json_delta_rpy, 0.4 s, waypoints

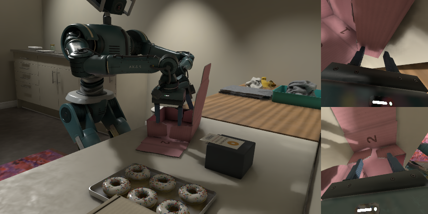R 559 -272 877, -3 18 -98, -97 -24 -1, 70. L 525 21 856, 58 -35 -74, -20 82 -54, 54. Base. Camera 983 -1088 1157, -48 84 -24, 86 50 5

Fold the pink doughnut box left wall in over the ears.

{"right": {"position": {"x": -0.6, "y": -0.5, "z": -9.0}, "rotation": {"roll": -0.2, "pitch": 0.6, "yaw": 0.0}}, "left": {"position": {"x": 1.3, "y": -0.8, "z": -9.0}, "rotation": {"roll": -11.4, "pitch": -2.2, "yaw": 0.2}}, "base": {"forward": 0.1, "left": 0.1, "turn_left": 0.0}}
